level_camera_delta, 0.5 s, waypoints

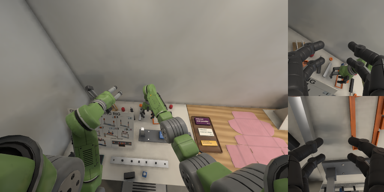R 31 750 411, -2 98 -20, 99 0 -14, 47, tips 18 -31 147, 18 31 146, -18 31 146, -18 -31 146. L -169 414 358, 5 50 86, 82 -51 24, 44, tips 19 30 146, 18 -30 147, -18 -31 146, -18 31 146. Base. Camera 1610, 0 77 64, 100 0 0

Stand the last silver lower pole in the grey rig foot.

R503499497500500500500t500501499i500500500m500500500r500500500 L503498496500500500501t500500500i500500500m500500500r500500500 B525527500
